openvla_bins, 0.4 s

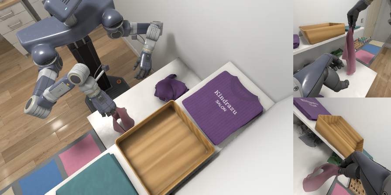R -167 54 855, 2 40 92, 71 64 -30, 0, tips 16 44 125, 22 56 127, 4 49 127, -12 47 122, -28 49 109. L -66 -146 1042, -53 49 69, -19 -87 46, 45, tips 15 -17 124, 21 -76 125, 4 -77 125, -13 -77 122, -28 -79 109. Base. Camera 1286, 0 -37 -93

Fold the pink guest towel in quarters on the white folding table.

125 131 127 126 132 137 1 128 128 128 128 128 128 128 128 128 128 128 128 128 128 128 124 143 130 121 110 108 120 128 128 128 128 128 128 128 128 128 128 128 128 128 128 128 128 128 128
